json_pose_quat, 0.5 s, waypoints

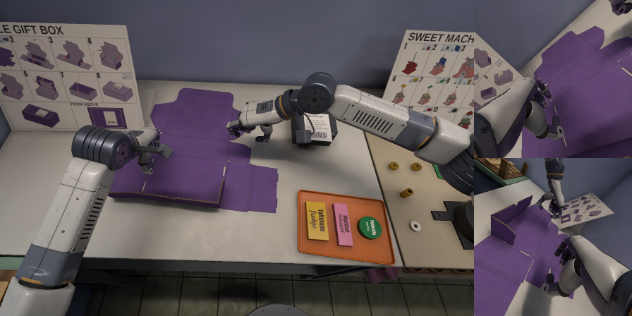R 649 -36 101, 7 15 -99, 43 89 16, 26, tips 16 19 106, 16 75 107, 6 44 74, -10 40 66, -21 39 60. L 681 214 72, -4 1 -100, -93 36 4, 26, tips 16 -18 106, 16 -76 107, 6 -43 74, -10 -41 65, -21 -39 57. Camera 314 118 631, 47 -18 -87, -31 -95 3
{"right": {"position": [0.649, -0.036, 0.101], "rotation": [0.015, 0.224, 0.971, 0.081], "gripper": 0.026, "thumb": [0.016, 0.019, 0.106], "index": [0.016, 0.075, 0.107], "middle": [0.006, 0.044, 0.074], "ring": [-0.010, 0.040, 0.066], "little": [-0.021, 0.039, 0.060]}, "left": {"position": [0.681, 0.214, 0.072], "rotation": [0.014, 0.565, -0.825, -0.017], "gripper": 0.026, "thumb": [0.016, -0.018, 0.106], "index": [0.016, -0.076, 0.107], "middle": [0.006, -0.043, 0.074], "ring": [-0.010, -0.041, 0.065], "little": [-0.021, -0.039, 0.057]}}

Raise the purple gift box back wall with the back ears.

{"right": {"position": [0.652, -0.038, 0.100], "rotation": [0.021, 0.226, 0.970, 0.084], "thumb": [0.016, 0.018, 0.106], "middle": [0.007, 0.044, 0.074]}, "left": {"position": [0.687, 0.214, 0.071], "rotation": [0.011, 0.568, -0.823, -0.016], "ring": [-0.010, -0.041, 0.066], "little": [-0.021, -0.039, 0.060]}}
